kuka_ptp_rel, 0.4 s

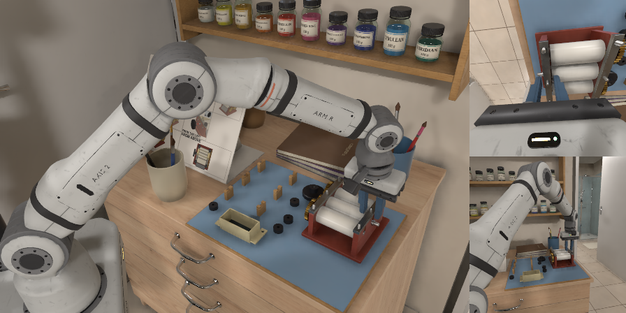R joints 6 43 76 6 55 -44, 725 -48 104, 12 8 -99, -57 82 0, 23. Torso joints 356. Camera 295 -613 722, 19 80 -57, 96 -27 -7

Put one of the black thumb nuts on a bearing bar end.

PTP_REL {A1 -1.65, A2 -3.85, A3 2.04, A4 -1.03, A5 2.21, A6 -5.79}
GRIP(37.2)
